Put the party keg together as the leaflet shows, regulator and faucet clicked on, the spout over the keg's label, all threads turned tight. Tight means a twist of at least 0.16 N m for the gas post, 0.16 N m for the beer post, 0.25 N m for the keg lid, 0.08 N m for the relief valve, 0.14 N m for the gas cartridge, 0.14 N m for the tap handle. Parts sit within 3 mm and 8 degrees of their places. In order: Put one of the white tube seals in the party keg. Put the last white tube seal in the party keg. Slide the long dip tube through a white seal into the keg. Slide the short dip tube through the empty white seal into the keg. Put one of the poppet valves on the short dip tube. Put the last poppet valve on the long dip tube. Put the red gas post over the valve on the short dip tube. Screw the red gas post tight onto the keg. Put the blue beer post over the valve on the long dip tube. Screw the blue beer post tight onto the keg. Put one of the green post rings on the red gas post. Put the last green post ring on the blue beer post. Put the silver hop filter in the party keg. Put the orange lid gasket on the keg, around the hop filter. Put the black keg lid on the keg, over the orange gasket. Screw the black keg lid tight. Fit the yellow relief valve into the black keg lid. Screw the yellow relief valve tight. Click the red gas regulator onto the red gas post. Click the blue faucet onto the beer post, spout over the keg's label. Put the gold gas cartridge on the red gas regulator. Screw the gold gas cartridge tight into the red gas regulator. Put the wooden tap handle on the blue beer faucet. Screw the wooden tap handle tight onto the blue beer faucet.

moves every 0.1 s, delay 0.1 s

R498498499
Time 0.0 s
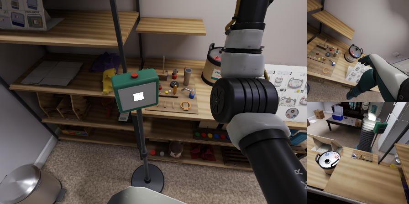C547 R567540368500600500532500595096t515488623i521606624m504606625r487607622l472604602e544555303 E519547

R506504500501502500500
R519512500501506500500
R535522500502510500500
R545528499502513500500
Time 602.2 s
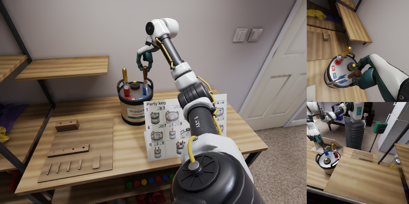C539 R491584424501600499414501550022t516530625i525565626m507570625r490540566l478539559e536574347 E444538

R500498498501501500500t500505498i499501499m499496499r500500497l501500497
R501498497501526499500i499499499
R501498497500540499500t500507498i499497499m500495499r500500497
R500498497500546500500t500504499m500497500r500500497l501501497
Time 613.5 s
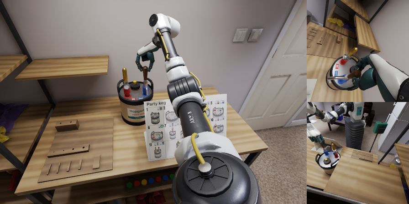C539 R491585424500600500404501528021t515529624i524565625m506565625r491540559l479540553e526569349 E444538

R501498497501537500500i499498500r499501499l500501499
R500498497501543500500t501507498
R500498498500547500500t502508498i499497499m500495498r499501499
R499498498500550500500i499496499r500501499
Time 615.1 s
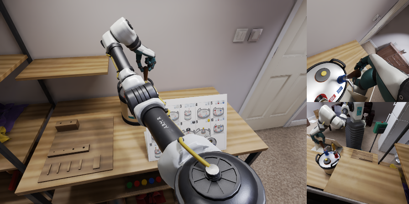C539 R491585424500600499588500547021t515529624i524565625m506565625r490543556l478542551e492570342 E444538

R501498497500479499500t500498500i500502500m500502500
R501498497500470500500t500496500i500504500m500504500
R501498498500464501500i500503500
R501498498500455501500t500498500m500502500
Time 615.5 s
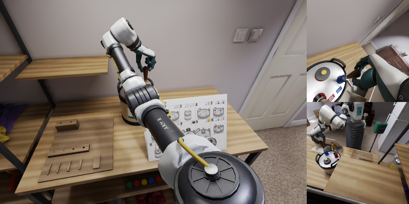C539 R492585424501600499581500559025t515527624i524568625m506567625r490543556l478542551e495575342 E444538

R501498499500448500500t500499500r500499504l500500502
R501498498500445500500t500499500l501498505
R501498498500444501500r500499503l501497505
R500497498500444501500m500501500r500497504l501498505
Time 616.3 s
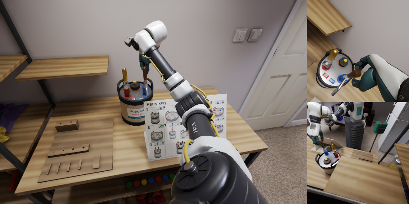C539 R491586424502600500458501591030t515524624i524570625m506570625r490540564l479540558e537580345 E444538

R500497500500455502500t500501500i500499500m500499500
R500498500500457501500t501505499i500497499m500498499r500501500l500500499
R500498499500463501500t501506498i499497498m500498498r500500497l501500497
R500498498500488500500
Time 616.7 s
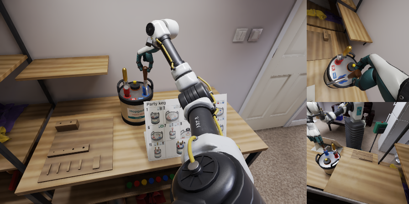C539 R492585424501600500410501544024t515528624i524567625m506568625r490541565l478539559e531572348 E444538

R500498497501517500500t500507499i500496499m500496499r500500497l501501497
R501498497501537499500i500497500m500497500r500500497
R501498497501544500500m500498500l501500498
R500498498500547500500i499496499m500496499r500500497l500500498
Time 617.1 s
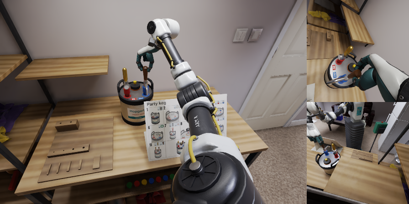C539 R492585424501600500417501556022t515530623i524566625m506567624r490540562l479540556e537574346 E444538

R499499498500550500500t501507499i499495499m500495499l500500498
R499499498500553500500i499494499r500501497l500500498
R499499498501555500500
R500499499500555500500t502507498i499495499l500501498
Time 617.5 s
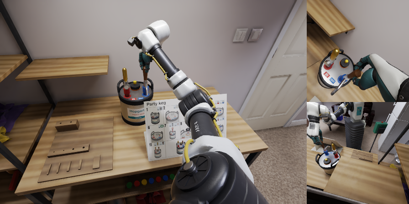C539 R491585424501600500467501595021t515530624i524566625m507567625r490540559l479540553e536581345 E444538

R500499499500556499500r499501499
R500499498499557499500
R500499497500556498500
R500498497500551498500r500501499l500501499
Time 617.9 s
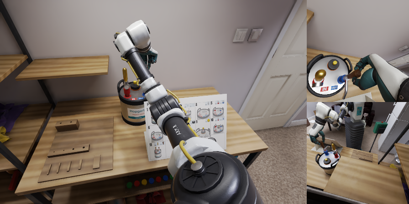C539 R491585424500600500539501592021t516529624i524565625m507566625r490542557l479541552e510585343 E444538

R500498497500542498500
R500498498500535499500
R501499498500532500500t500508498i500496499
R501498498500517500500t500504499i500498499m500498499
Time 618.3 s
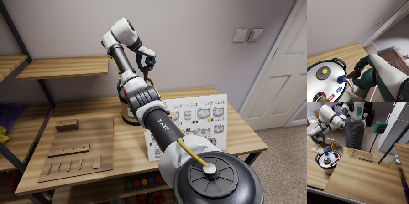C539 R491585424501600499584500554021t516529624i524565625m507566625r490542556l478542551e493573342 E444538

R501498497500495500500t500499500i500501500m500501500
R501499497500476500500t500497500i499503500m500502500
R501498497500469500500t500497500i500503500m500503500
R501498498500462500500i500502500
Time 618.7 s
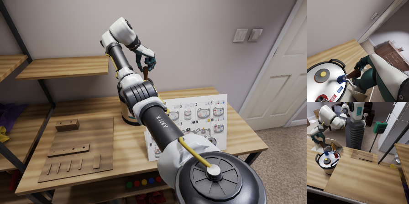C539 R491585424501600499585500552024t516528624i524567625m507567625r490542556l478542551e493573342 E444538

R501498498500454500500t500498500r500499502l500499501
R501498498500447500500
R501497498500444501500t500498500i500501500r500498506l501498505
R501497499500444501500l501499504
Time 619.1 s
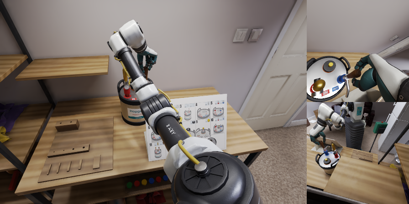C539 R492586424501600499543500590029t515525624i524569625m507569625r490542557l478541551e508585343 E444538

R501497498500445501500l501498504
R500497498500445501500r500500502l501498503
R500497498499447502500r500500502
R500497499499448502500r500500502l500500502
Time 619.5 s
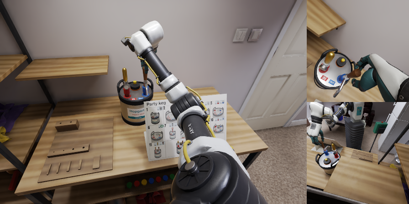C539 R491586424502600500471501596030t515524624i524570625m507569625r490540562l479539556e534582344 E444538

R500497499499450502500t500508500i500491500m500491500r500500503l500501502
R500497500500454502500t500502500i500499500m500499500
R500498500500457501500t500505499i499498499m499498499r500500499l500501500
R500499499500468501500t500505499i499499499m499498498r500500497l501500497
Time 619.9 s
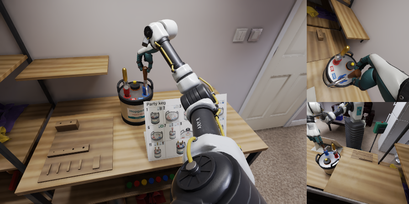C539 R491585424501600500419501559023t515528624i524567626m507567626r490540566l479539559e537574346 E444538

R500498497500495500500
R501498497500522499500t500507498i500496499m500496499r500500497l501501497
R501498497501538499500t500508498r500500497l501500497
R500498497501544500500t502507498i500496499m500496499
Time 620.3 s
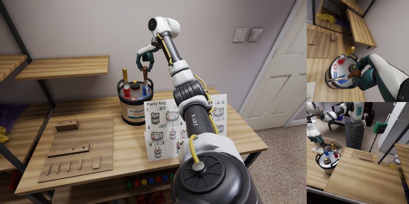C539 R492585424501600499412501547022t515529624i523567625m506566624r490540562l479539556e534573347 E444538

R499498497501548500500r500500497l500500498
R499498498500551500500l500500498
R499498498500553500500r500501497l500501498
R499498498501555500500
